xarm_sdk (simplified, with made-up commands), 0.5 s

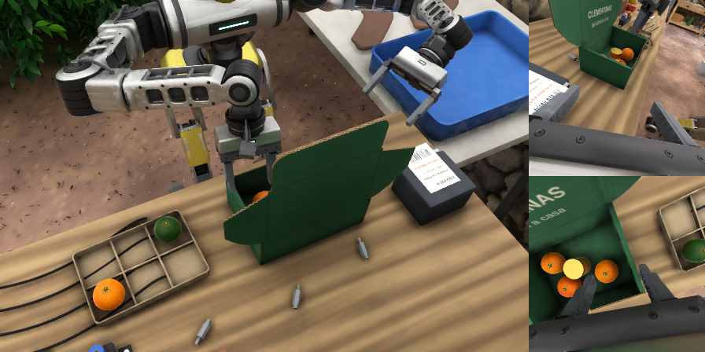R 504 -112 988, 25 -3 -97, -10 -99 1, 67. L 431 237 995, 29 -85 -45, -94 -33 1, 110. Camera 1004 -308 1724, -55 24 -80, 39 92 2
right.set_servo_cartesian([504.4, -112.3, 988.5, 179.6, -14.6, -5.7])
right.set_gripper_position(517)
left.set_servo_cartesian([430.8, 237.0, 995.3, 178.6, -63.3, -69.6])
left.set_gripper_position(850)

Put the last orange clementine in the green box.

right.set_servo_cartesian([526.1, -232.7, 983.8, 179.4, -17.6, -11.3])
left.set_servo_cartesian([430.8, 236.7, 995.2, 178.7, -63.3, -69.6])
